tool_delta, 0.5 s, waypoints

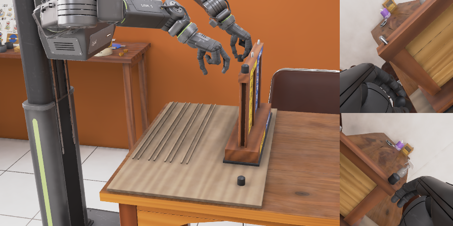R 113 410 1325, 17 98 -5, 95 -18 -27, 42, tips 12 12 105, 20 66 106, 5 67 106, -9 34 56, -18 33 50. L 243 477 1709, 1 100 -1, -96 1 28, 14, tips 12 -23 105, 21 -49 106, 5 -52 105, -9 -36 47, -18 -35 43. Base. Camera 1479, -1 38 93, 100 3 0

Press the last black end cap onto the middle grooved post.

R437527623510500500501t500500500i500500500m500500500r500500500l500500500 L550479397498500501486t503481494i497511496m500506498r501501501l500500500 B500500500
